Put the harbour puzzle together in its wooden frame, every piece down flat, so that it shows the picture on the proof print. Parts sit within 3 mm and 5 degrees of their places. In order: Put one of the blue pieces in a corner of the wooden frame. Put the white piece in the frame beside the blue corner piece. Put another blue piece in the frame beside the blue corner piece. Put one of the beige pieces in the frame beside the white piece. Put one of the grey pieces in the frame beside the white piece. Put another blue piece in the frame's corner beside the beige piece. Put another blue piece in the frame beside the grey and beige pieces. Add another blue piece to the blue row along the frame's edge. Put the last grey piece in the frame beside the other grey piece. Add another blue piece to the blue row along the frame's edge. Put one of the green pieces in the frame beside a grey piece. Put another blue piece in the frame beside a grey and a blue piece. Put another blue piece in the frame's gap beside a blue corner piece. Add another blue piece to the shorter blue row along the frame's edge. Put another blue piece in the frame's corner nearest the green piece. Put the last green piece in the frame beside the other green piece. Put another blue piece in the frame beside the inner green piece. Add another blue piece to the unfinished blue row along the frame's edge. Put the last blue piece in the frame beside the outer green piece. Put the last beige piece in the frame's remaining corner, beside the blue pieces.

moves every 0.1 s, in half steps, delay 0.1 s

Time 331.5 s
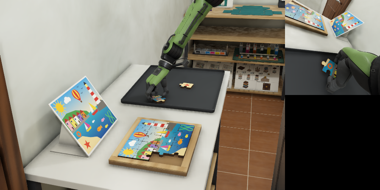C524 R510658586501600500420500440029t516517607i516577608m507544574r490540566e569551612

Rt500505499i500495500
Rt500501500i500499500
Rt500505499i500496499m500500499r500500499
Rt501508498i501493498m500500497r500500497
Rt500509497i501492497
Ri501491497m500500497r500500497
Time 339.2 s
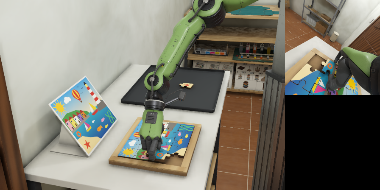C524 R505653471502600497472498404028t516518607i516577608m507545563r489543556e550552522

R500504500499500502500
R500504500499500502500
R500504500
R502504501499500502500
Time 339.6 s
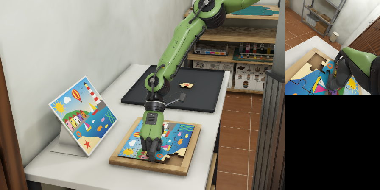C524 R505654471501600497472497404028t516518607i516577608m507545563r489543556e550554522

R502504501
R500502500
hold
hold
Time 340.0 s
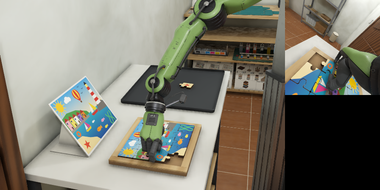C524 R505654471500600496472497404028t516518607i516577608m507545563r489543556e551554522

Rt499506498i501492498
Rt500502499i501497499
Rt500499500i500501500
Rt500498501i500502501
Rt499498501
Rt500498501i500501500m500499503r500499502
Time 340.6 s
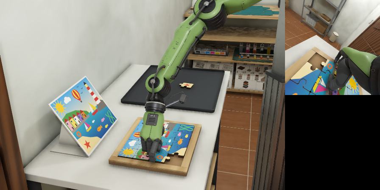C524 R505654471500600496472497404029t516518607i516577608m507545563r489543556e551554522

Rt500499500m500499506r500499505
Rt500499500
Rm500500504r501498504
hold
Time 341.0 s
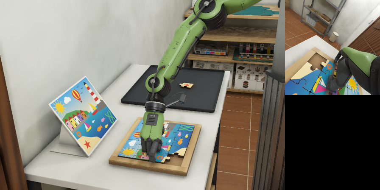C524 R505654471500600496472497404031t516516608i516578608m507544568r489542560e551554522

hold
R500488500502500496500
R499478502505498493500
R505476515507488494500m500500502r500500502
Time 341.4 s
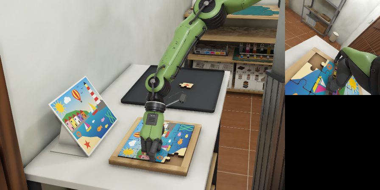C524 R504652471502600497473498404031t515515608i516578608m507544570r490541562e549552522

R514482534507474494500m500500503r500500503
R528490559505462493500m500500504r500500503
R538494580504456491500r500500502
R548498595502454490500r500500502
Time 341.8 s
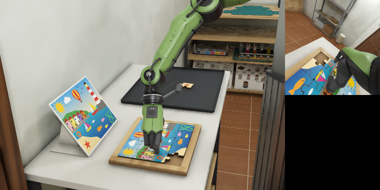C524 R509650480507600503495503400031t515515608i516578608m507544573r490541565e548548525

R551500598499454491500
R548498593496458494500
R546498583496464494500
R537502567495476496500
